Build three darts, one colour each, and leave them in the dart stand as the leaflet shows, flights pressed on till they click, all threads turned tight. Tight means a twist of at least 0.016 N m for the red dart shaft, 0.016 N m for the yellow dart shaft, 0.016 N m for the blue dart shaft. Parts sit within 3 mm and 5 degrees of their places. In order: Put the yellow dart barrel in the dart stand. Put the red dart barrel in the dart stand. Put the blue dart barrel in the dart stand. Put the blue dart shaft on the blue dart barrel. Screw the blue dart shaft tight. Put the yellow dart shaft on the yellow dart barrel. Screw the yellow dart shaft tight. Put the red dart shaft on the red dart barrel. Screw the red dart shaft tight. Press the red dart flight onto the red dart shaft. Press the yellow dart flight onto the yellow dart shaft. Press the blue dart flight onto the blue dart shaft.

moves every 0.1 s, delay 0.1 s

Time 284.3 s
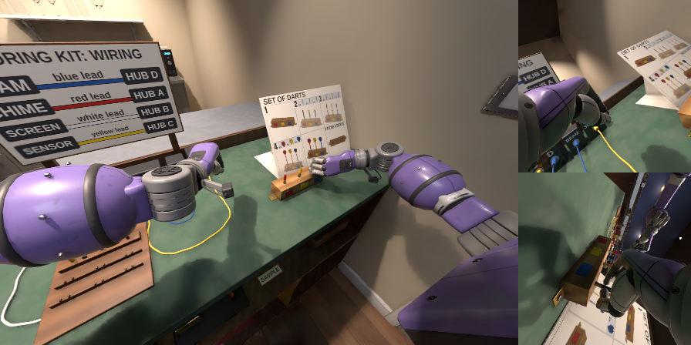C538 R548588377444537574419498441004t518532606i518558608m507544567r490542560e602565286 L471571346511582556507555417000t515457625i516446626m506456570r490460562e405535261 E476538

R505474493499501500500m500500506r500499505 L469492466493499501500
R506469489 L470493466493499501500
R501471485496504500500i500501500m499500503 L470493466493499501500
R492478483492508501500r500500501 L469493467493500501500i500504499e478485461
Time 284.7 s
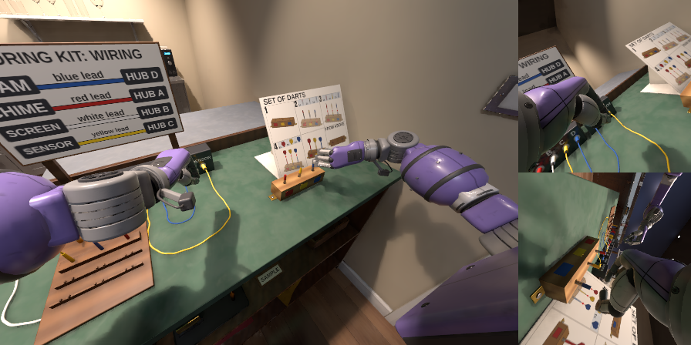C538 R550577373446538575418497442009t518530606i518564608m507543573r490540565e606562283 L458568332509587548508547412000t515457624i517446626m506456568r490459561e393530248 E476538

R485485482489511501500 L469492467494500501500e481484459
R482489482487513501500 L469493466493499501500i501504499e483485457
R481490482486513502500 L470492466493499501500
R480491482486513502500 L469493467493499501500t500496498
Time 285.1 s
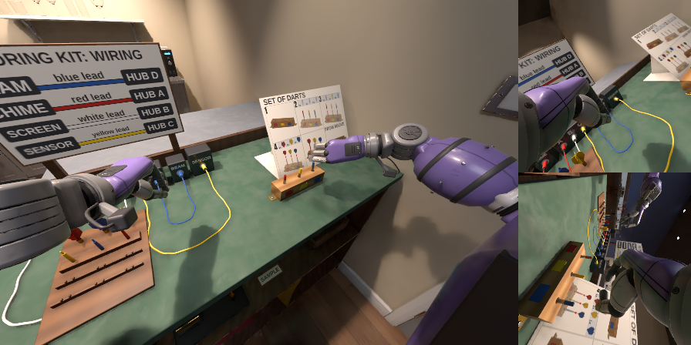C538 R544572366458550576410488458009t518530606i518565608m506543574r490540566e613554276 L445565317508591540508539408000t515457624i516446626m506456568r490459561e385524231 E476538

R481490483487513501500 L470494468494499501500
R480490483487513501500 L469493467494499501500
R480490482486513502500 L470492466493500501500
R481490482486513502500 L470492467493500501500t500496499
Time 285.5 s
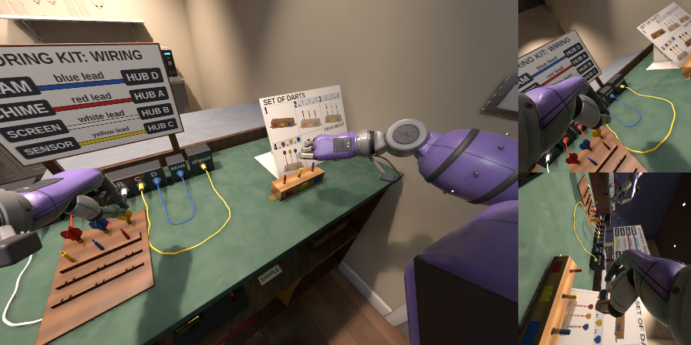C538 R536568359471564571404480480009t518530606i518565608m506543574r490540566e617546273 L432562303506595532509531405000t515457624i517446626m506456568r490459561e380523211 E476538

R481490483487513501500 L470493468494499501500
R481490484487513501500 L470493468494499501500
R481490484486514502500 L470493468493499501500
R482491484486514502500 L469493467493499501500
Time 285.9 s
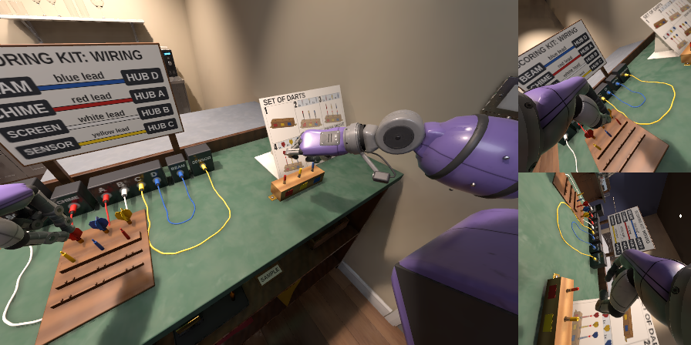C538 R528564351483576562403476502009t518530606i518565608m506543574r490540566e617539275 L419559289504597524509523403000t515458624i517446626m506456568r490459561e381526191 E476538

R482491484486514502500 L469493467493499501500
R481490484486514502500 L469493467493499501500
R481490484486514501500 L470493467493500502500e512514474
R481491484486514501500 L469493467494500502500e512515477
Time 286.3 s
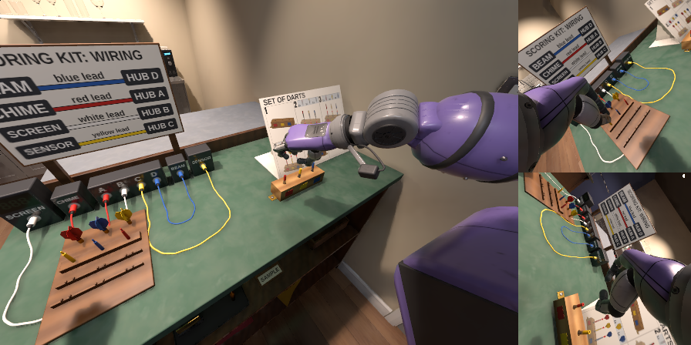C538 R520561344492587548406477526009t518530606i518565608m506543574r490540566e614531282 L406556274503599515510514402000t515458624i517446626m506456568r490459561e385530175 E476538

R481491483487514501500 L469493467494499501500t500497499e511514480
R481490483487513502500 L469492467493499501500e509511484
R482491484486513502500e481472516 L470494467493499501500i500503499
R482492485486513501500e480473516 L470494468493499501500
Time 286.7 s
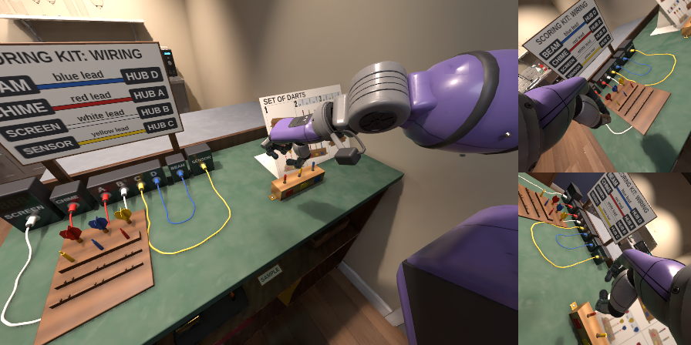C538 R513556336498595531414482548009t518530606i518565608m506543574r490540566e608517289 L393553260501600506511506401000t515458624i517446626m506456568r490459561e390536166 E476538

R482492484486514501500 L477495476495499501500
R482491484486514501500 L489498488i501503499
R482491485487513502500
R482491485487513502500
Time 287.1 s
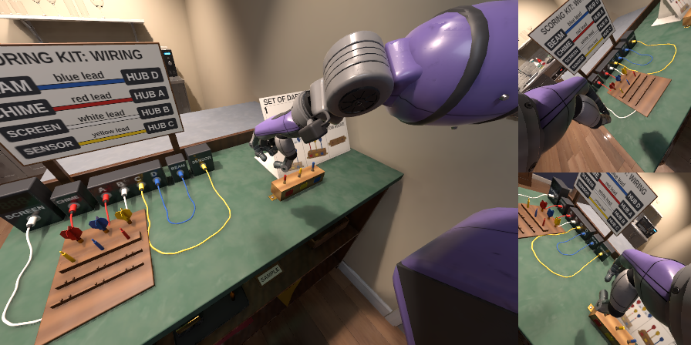C538 R505553329501599512426493567009t518530606i518565608m506543574r490540566e599506295 L386551251500600501512501401000t515458624i517446626m506456568r490459561e392538162 E476538

R487494488490510501500
R494497495
R499499499
hold
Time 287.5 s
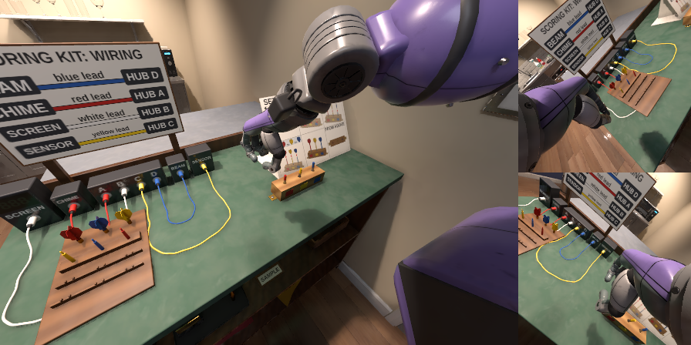C538 R501551324500600500434500575009t518530606i518565608m506543574r490540566e592498297 L386551251500600500512500401000t515458624i517446626m506456568r490459561e392538162 E476538

hold
Rt500499502i499501503
Rt500492510i497510511
Rt500479517i497526516
Rt499467515i498534511
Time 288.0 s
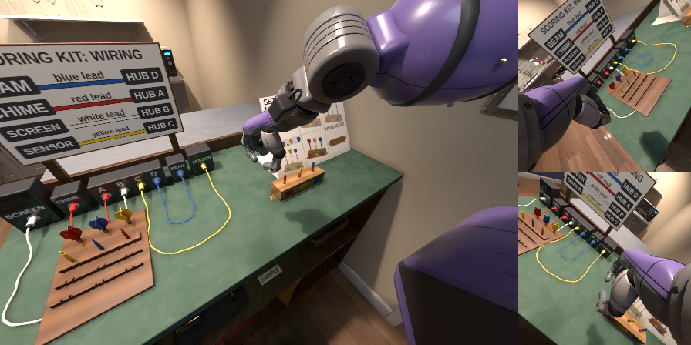C538 R501551324500600501434500575013t518527610i517568613m506543574r490540566e592498297 L386551251500600500512500401000t515458624i517446626m506456568r490459561e392538162 E476538

Rt498468507i500527504
hold
Rt499491498i501505499
Rt499497499
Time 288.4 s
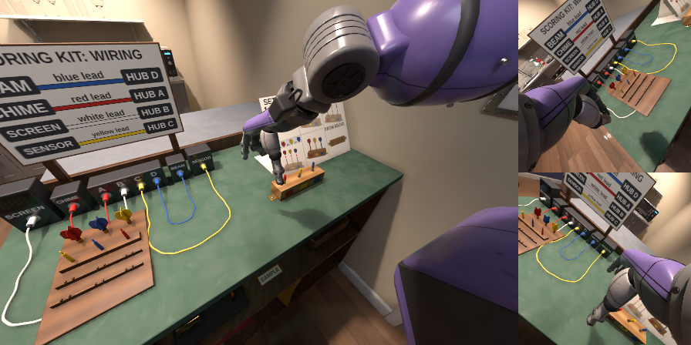C538 R501551324500600501434500575068t516491624i515604624m506543574r490540566e592498297 L386551251500600500512500401000t515458624i517446626m506456568r490459561e392538162 E476538

hold
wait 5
B501499501
B503494504
B506486508
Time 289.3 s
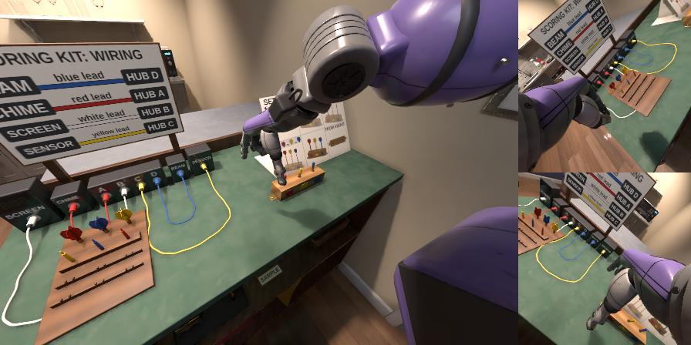C538 R501551324500600501434500575072t515488623i515606624m506543574r490540566e593499297 L386551251500600501512501401000t515458624i517446626m506456568r490459561e392538162 E476538

R501501502499500500500 B509479513
B511473517
B513469519
B515467520
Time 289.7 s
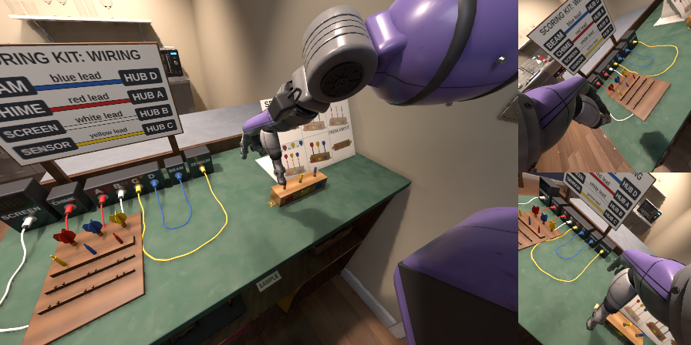C538 R501551324500600500434500575072t515488623i515606624m506543574r490540566e592498295 L386551251500600501512501401000t515458624i517446626m506456568r490459561e391538162 E476538

B515467520
B514468520
B512472518
B510477515
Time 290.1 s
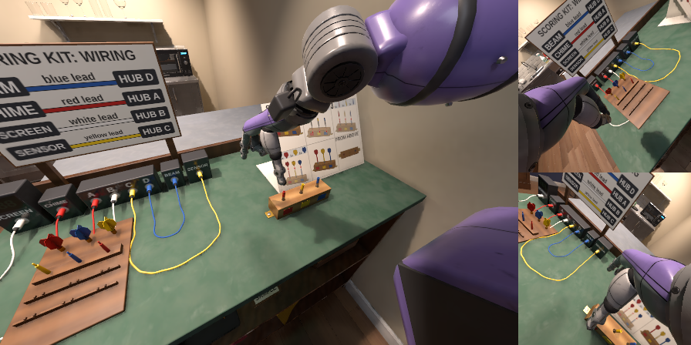C538 R501552324500600500434500575072t515488623i515606624m506543574r490540566e591498295 L386551251500600500512500401000t515458624i517446626m506456568r490459561e390538161 E476538

B507483511
B504490506
hold
hold
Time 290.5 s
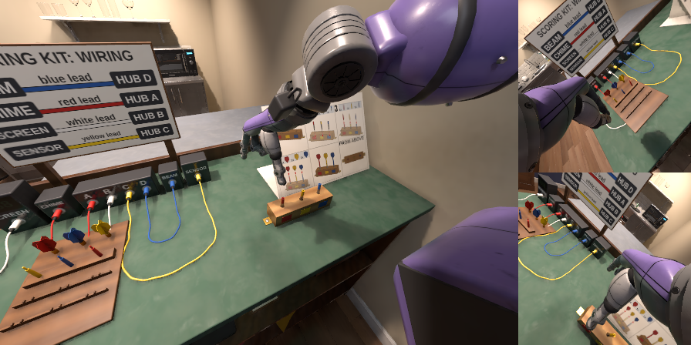C538 R501552324500600500434500575072t515488623i515606624m506543574r490540566e592498297 L386551251500600500512500401000t515458624i517446626m506456568r490459561e392538162 E476538

hold
hold
hold
hold
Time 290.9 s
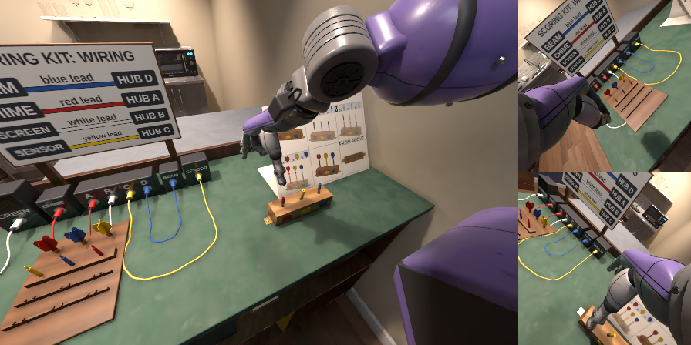C538 R501551324500600500434500575072t515488623i515606624m506543574r490540566e592498297 L386551251500600500512500401000t515458624i517446626m506456568r490459561e392538162 E476538

hold
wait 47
R501500501
R504499502500501500500
R508498504500503500500
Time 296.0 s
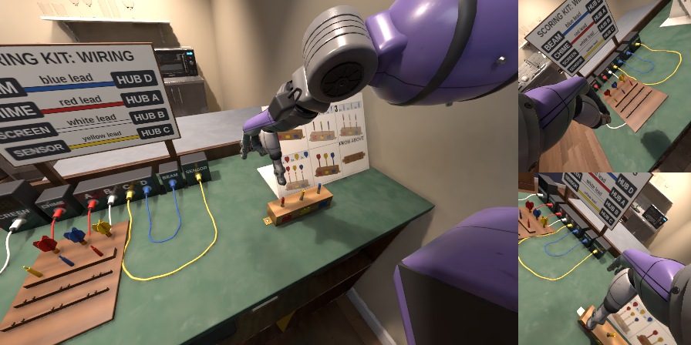C538 R501551324500600500434500575072t515488623i515606624m506543574r490540566e592499297 L386551251500600500512500401000t515458624i517446626m506456568r490459561e392538162 E476538

R511498506501504501500e508501493
R515497508501505501500e512501490
R519497509501505501500e514503488
R522497510501506501500e516506487
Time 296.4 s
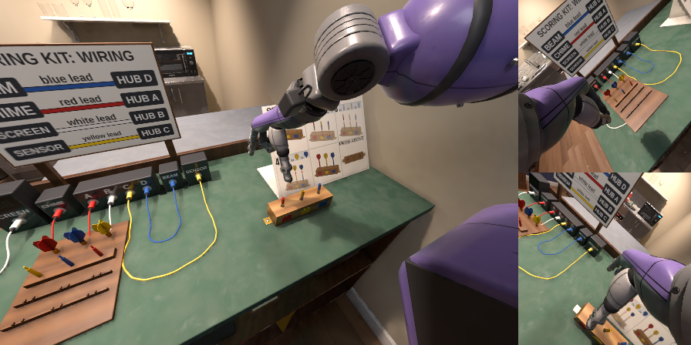C538 R505551327499600501438499578072t515488623i515606624m506543574r490540566e596499295 L386551251500600500512500401000t515458624i517446626m506456568r490459561e392538162 E476538

R524498510500507502500e518509486
R525498509500508503500e519512485
R526499508499508504500e520516484
R525501506499507504500e519519485
